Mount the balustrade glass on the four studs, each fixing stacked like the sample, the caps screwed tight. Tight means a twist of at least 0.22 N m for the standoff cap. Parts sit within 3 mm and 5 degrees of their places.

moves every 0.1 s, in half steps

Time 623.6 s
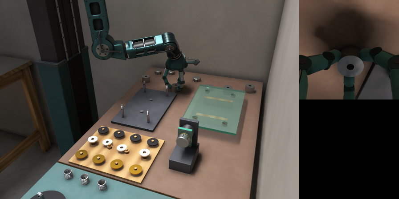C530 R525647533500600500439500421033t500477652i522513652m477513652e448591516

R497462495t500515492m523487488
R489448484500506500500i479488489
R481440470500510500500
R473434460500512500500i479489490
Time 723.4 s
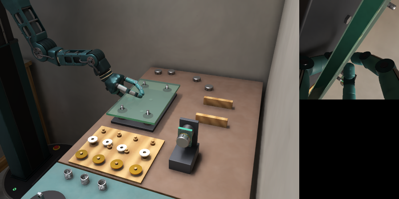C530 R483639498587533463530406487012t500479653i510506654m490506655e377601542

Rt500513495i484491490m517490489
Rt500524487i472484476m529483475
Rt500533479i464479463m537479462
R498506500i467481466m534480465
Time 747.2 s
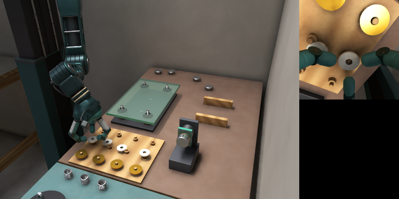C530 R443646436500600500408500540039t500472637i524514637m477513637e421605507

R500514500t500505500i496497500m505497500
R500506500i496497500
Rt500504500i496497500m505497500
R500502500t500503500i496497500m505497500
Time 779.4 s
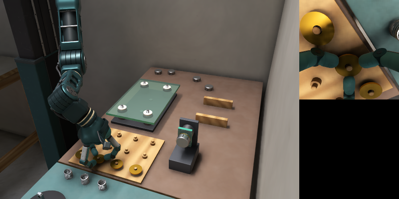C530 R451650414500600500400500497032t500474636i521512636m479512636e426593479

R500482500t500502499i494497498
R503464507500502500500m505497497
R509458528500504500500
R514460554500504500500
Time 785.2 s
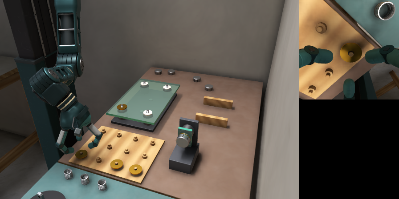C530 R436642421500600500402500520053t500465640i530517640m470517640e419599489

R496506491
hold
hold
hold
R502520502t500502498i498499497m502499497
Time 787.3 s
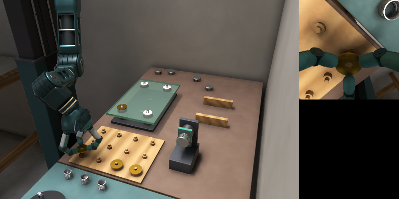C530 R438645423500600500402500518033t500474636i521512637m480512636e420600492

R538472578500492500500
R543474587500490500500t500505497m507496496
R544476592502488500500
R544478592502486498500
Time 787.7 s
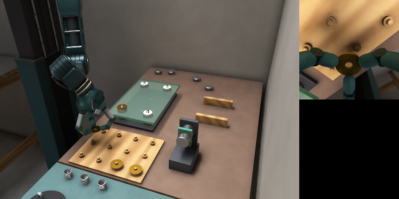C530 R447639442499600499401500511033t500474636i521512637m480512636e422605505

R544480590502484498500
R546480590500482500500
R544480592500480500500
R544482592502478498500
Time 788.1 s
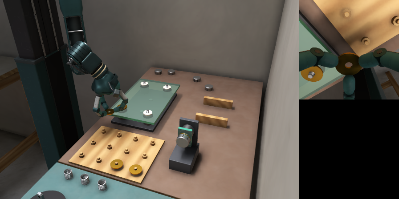C530 R457634462500600499400500497033t500474636i521512637m480512636e422607518

R544482592502474498500
R544482590502472500500i492495495
R546482590502470500500
R546482592502468498500
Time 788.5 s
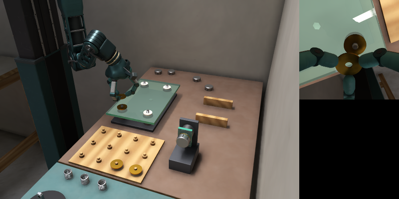C530 R467630483500600499403499476033t500474636i521512637m480512636e420608526

R546484592500464498500
R546484592500462498500
R546484590502462498500
R547486588502464500500
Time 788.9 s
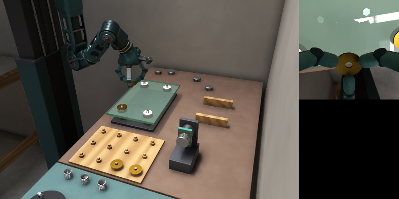C530 R477626503500600499413500450033t500474636i521512637m480512636e419608527

R544488581502466500500
R539490572502470498500
R533494563502476498500
R527496552502482498500
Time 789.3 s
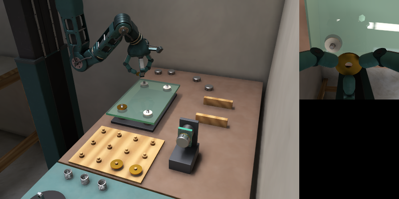C530 R485624520500600499427499432033t500474636i521512637m480512636e423607525

R520500536502486500500
R514504525502490500500
R508504514
hold
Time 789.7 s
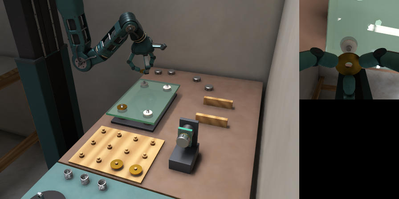C530 R488625526500600500432500427033t500474636i521512637m480512636e425607525

R500500500500500498500
Ri493494495
Ri493494495m506496497
R500506498i493494495m506496497
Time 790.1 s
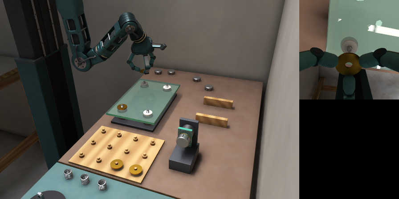C530 R488625526501600500432500427033t500474636i521512636m480512636e425607525

R500540498499500504500i493494495
R498570500497500506500i493494495m506496496
R496558499497500504500i493494495m506496496
R498528500i493494495m506496496
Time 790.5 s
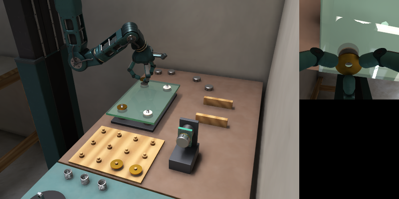C530 R488636525498600499432497427033t500474636i521512636m480512637e420608527

R500512500i493494495m506496496
R500508500i493494495m506496496
R500510500i493494495m506496496
R500510500i493494495m506495496
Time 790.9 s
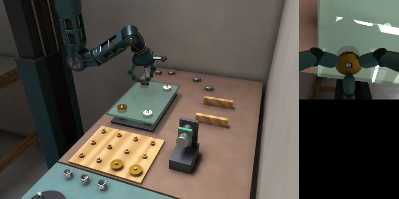C530 R488638525498600499432497427033t500474636i521512636m480512636e418608527

R500508500i493494495
R500508500i493494495
Ri493494495
Ri493494495
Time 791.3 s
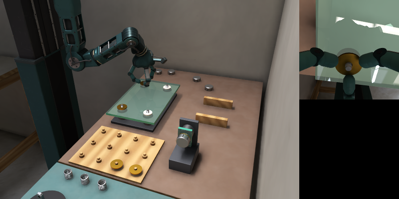C530 R488640525498600499432497427033t500474636i521512636m480512636e418608527

Ri493494495
Ri493494495
Rt500504498i495495496m504497497
R500502500500502500500t500501499i498498499m502499499
R500502500500504500500t500499500i501500500m499500500
R500500500500506500500t500498500i501501500m499501500
R500498500500506500500t500497500i502501500m498501500
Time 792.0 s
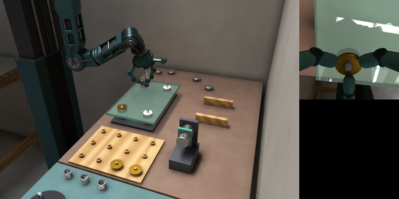C530 R488640525498600499430497429034t500473636i522512636m480512636e417608527

R500484500t500497500i504502500m496502500
R499470496500502500500t500493503i508505503m491505503
R495470473500508500500t500495503m492505504
R490476443500518500500i505503503
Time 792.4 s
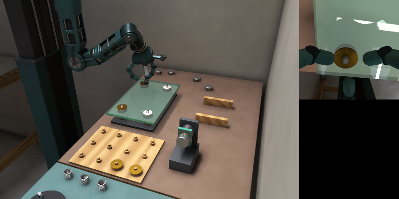C530 R487635523498600499427498432048t500467638i528516638m472516639e419608527

R487484418500526500500
R484492401500530500500
R481496395500532500500
R481500393500532500500
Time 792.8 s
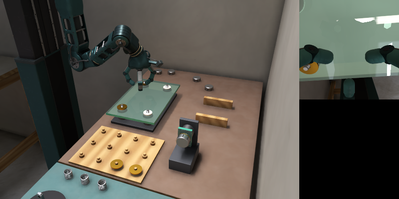C530 R483633503498600500414499449052t500466639i530517640m470517640e422608525

R481500393498530500500
R481500393498526502500
R481502393498522502500
R481504393498520500500
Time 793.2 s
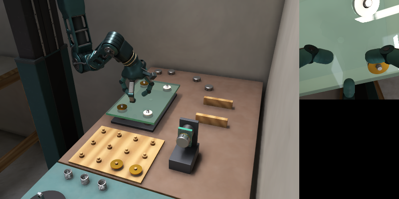C530 R479633479498600501405499467052t500466639i530517640m470517640e427607518

R481504393498518500500
R481504393498516500500
R481504393498512500500
R483504393498510500500
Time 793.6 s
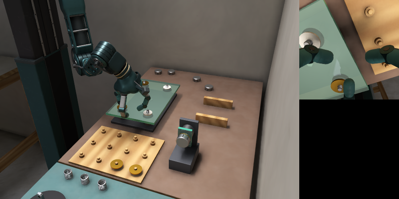C530 R475634455499600501402499479052t500466639i530517640m470517640e431604504

R483506395498510500500
R481508395498508500500
R481510397498506500500
R483512397498504500500
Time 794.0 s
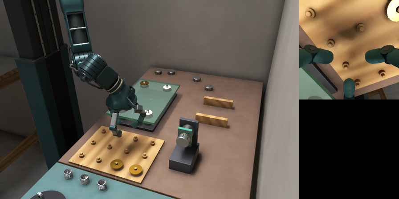C530 R471636432499600501401500485052t500466639i530517640m470517640e433597488

R483514405
R486514414498502500500
R489516429
R490518443498502500500
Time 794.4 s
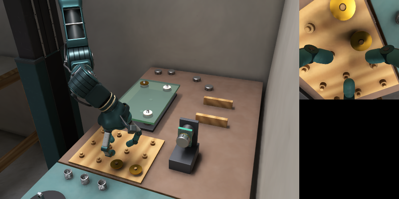C530 R468639413500600501401500487052t500466639i530517640m470517640e433588474

R493520462
R496518479
R498512491
hold
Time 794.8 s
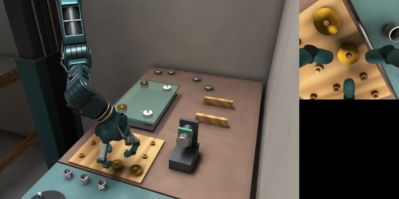C530 R466643407500600500401500488052t500466639i530517640m470517640e433584469

hold
hold
R502520502t500506497i496498496m504498496
R502536502
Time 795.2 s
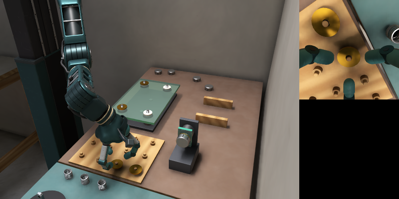C530 R466646407500600500401500488048t500469638i528516638m472516638e433584469

R502534500t500505498i496498497
R500524500t500501499i496498499m503498499
R500514500i496498500m504497500
R500506500i496498500
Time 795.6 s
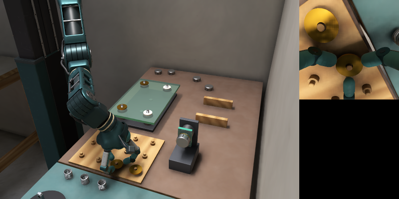C530 R467650407500600500401500487039t500471636i524514636m476514636e434583469

R500502500t500503500i496498500m504498500
R500502500t500505500i496498500m504498500
Ri496498500m504498500
Rt500504500i501500500m499500500
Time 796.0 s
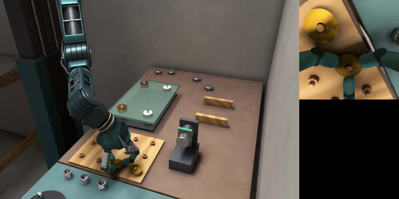C530 R467650407500600500401500488033t500475637i521512637m478512637e434583468

Rt500500499i498499499m502499498
Rt500502498i495497497m505497497
R500498500
R500482502
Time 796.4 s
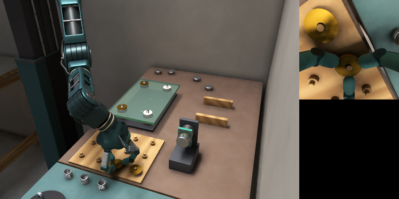C530 R466650407500600500401500487033t500474636i521512636m479512636e434583469

R503466507
R511458527500498500500m506497497
R521460551500496500500t500504498i494497497m507496496
R530462569500496500500
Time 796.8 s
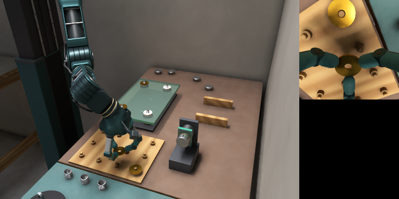C530 R470641415500600499401500486033t500474636i521512636m479512636e434588474

R536462578500496500500
R537464582502494500500
R537466582502494500500
R537468582500494500500
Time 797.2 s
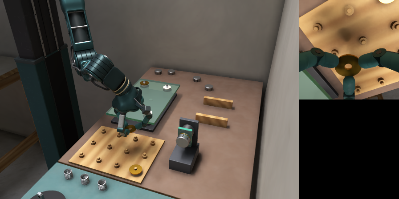C530 R478633433500600499402500482033t500474636i521512636m479512636e436596486

R536468582500492500500
R535470584502492500500
R536474582502490500500
R533478573500490500500
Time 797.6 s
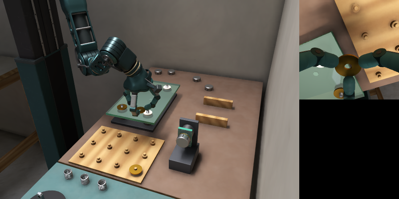C530 R486627451500600499403499475033t500474636i521512636m479512636e438600496

R529482562500490498500
R523488553502490498500
R518492544502492500500
R514498533502494500500
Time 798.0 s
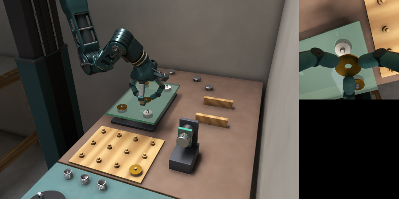C530 R491625462500600499405500468033t500474636i521512636m479512636e439601501

R510502522
R506502511500498500500
hold
hold
hold
